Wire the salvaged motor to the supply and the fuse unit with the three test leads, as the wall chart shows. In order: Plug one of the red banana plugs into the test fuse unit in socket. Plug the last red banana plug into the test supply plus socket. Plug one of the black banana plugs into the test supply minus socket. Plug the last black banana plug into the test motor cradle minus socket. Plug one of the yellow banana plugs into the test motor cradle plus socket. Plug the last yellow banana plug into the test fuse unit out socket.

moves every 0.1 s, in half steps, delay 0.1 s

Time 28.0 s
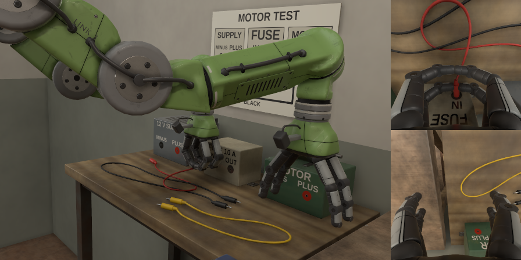C512 R552565407500600500433500575126t518426647i518574647m482574647r482426647e481511380 L508578490501600501438500579000t518502628i518491628m482490629r482512629e435518462

Lt500504499i500497500r500500499
Lt500503499i500497500m500499499r500501499
L496498498t500503500i500497500m500499499r500502499
L492490493t500512502i500492501m500491500r500509500
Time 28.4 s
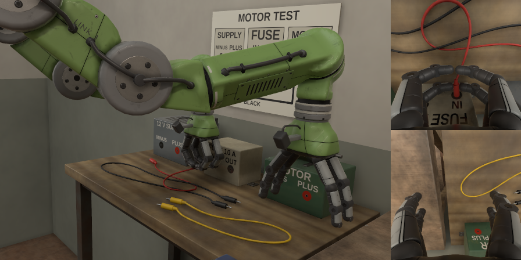C512 R552565407500600500433500575126t518426647i518574647m482574647r482426647e481511380 L508578490501600501438500579002t518506628i518488628m482488629r482514629e435518462

L483478488t500512502m500489501r500511501
L466460484t500510502i500494502m500492502r500507502
L447446489498498501500m500498501r500501501
L424452520497496503500i500499501m500502501r500497501
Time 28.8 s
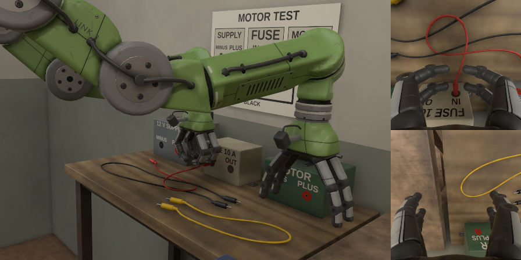C512 R553565407500600500433500575126t518426647i518574647m482574647r482426647e480511380 L504572487502600501438500579021t518519630i518481630m482479630r482523630e432518460

L407466560497496505500r500496500
L404486591495494507500
L408500603495494507500
L417524598495494507500
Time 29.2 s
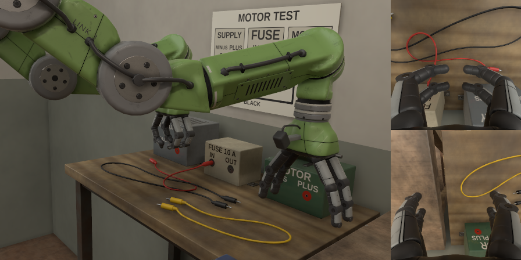C512 R552565407500600500433500575126t518426647i518574647m482574647r482426647e481511380 L486566500499600498436501576023t518520631i518481630m482481631r482519630e422519461

L430542582498494507500
L450550556
L468548534
L484534515
